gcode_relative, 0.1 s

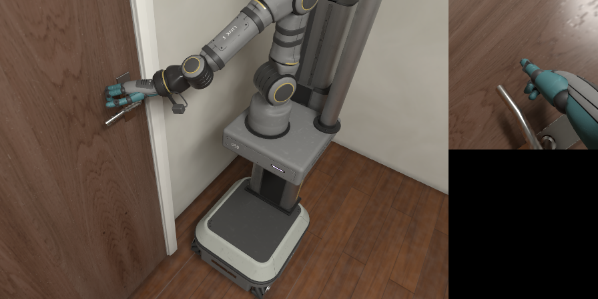R 434 -228 1031, 30 -40 -87, 52 -69 50, 0, tips 54 81 67, 19 68 88, 4 71 93. Camera 848 348 1583, -59 -38 -71, -58 81 5

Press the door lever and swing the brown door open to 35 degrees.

G91 G1 X0.5 Y-2.9 Z-10.4
